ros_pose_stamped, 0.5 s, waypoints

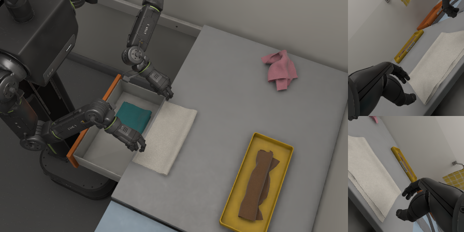R 454 -117 942, 24 -21 -95, 97 14 22, 32, tips 13 17 105, 20 62 106, 5 62 105, -8 34 55, -18 33 50. L 451 128 936, 22 4 -97, -96 20 -21, 33, tips 13 -16 105, 20 -62 106, 6 -62 105, -8 -33 56, -18 -33 50. Base. Camera 806 -534 2172, -20 42 -88, 91 41 -1
right_pose: {position: {x: 0.4541, y: -0.1168, z: 0.9424}, orientation: {x: 0.656, y: 0.737, z: 0.001, w: 0.163}}
right_gripper: {position: 0.0320}
right_thumb: {thumb_x: 0.0127, thumb_y: 0.0171, thumb_z: 0.1046}
right_index: {index_x: 0.0199, index_y: 0.0618, index_z: 0.1056}
right_middle: {middle_x: 0.0055, middle_y: 0.0616, middle_z: 0.1051}
right_ring: {ring_x: -0.0084, ring_y: 0.0340, ring_z: 0.0551}
right_little: {little_x: -0.0180, little_y: 0.0326, little_z: 0.0501}
left_pose: {position: {x: 0.4510, y: 0.1279, z: 0.9361}, orientation: {x: -0.630, y: 0.768, z: -0.056, w: 0.099}}
left_gripper: {position: 0.0330}
left_thumb: {thumb_x: 0.0130, thumb_y: -0.0164, thumb_z: 0.1045}
left_index: {index_x: 0.0199, index_y: -0.0618, index_z: 0.1056}
left_middle: {middle_x: 0.0056, middle_y: -0.0621, middle_z: 0.1052}
left_ring: {ring_x: -0.0083, ring_y: -0.0335, ring_z: 0.0557}
left_little: {little_x: -0.0179, little_y: -0.0330, little_z: 0.0498}
base: {forward: 0.0000, left: 0.0000, turn_left: 0.000}

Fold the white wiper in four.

right_pose: {position: {x: 0.4503, y: -0.1218, z: 0.9422}, orientation: {x: 0.659, y: 0.736, z: -0.022, w: 0.154}}
right_gripper: {position: 0.0322}
right_thumb: {thumb_x: 0.0127, thumb_y: 0.0173, thumb_z: 0.1046}
right_ring: {ring_x: -0.0084, ring_y: 0.0343, ring_z: 0.0552}
right_little: {little_x: -0.0173, little_y: 0.0325, little_z: 0.0500}
left_pose: {position: {x: 0.4502, y: 0.1278, z: 0.9413}, orientation: {x: -0.630, y: 0.770, z: -0.040, w: 0.088}}
left_thumb: {thumb_x: 0.0129, thumb_y: -0.0166, thumb_z: 0.1045}
left_ring: {ring_x: -0.0083, ring_y: -0.0339, ring_z: 0.0553}
left_little: {little_x: -0.0174, little_y: -0.0331, little_z: 0.0491}
base: {forward: 0.0001, left: 0.0000, turn_left: 0.000}
